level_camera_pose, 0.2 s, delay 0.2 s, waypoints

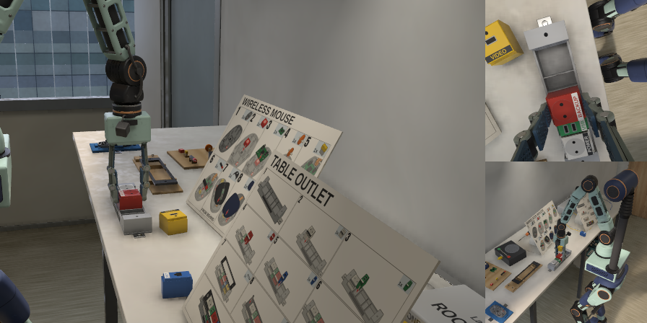R -247 446 1283, 0 100 0, -95 0 -32, 50. Base. Camera 502, 1 27 96, 100 -3 0
R438612571500600500405500468050 B500500500

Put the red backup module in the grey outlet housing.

R438613571500600500406500467040 B500501500
